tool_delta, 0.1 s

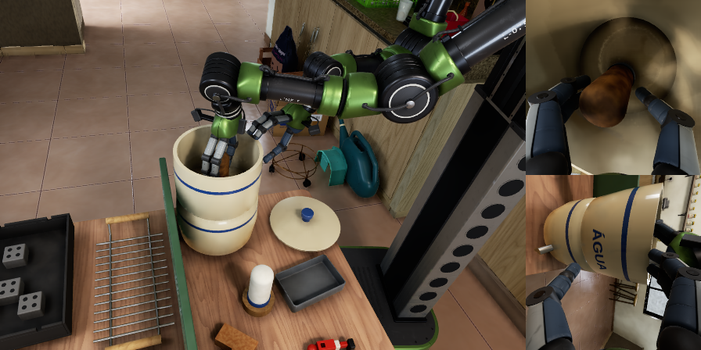R 55 560 733, -70 46 -55, -36 -89 -28, 96, tips 0 -57 146, 12 56 146, -12 56 147. L -44 577 653, -11 96 -26, 37 28 89, 63, tips 0 41 146, 12 -39 147, -12 -40 147. Base. Camera 806, 7 67 74, 100 -10 0

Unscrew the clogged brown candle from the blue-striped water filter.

R500484504506500500485t500500500i500472500m500472500 L500499501500520570501t500500500i500500500m500499500 B500500500
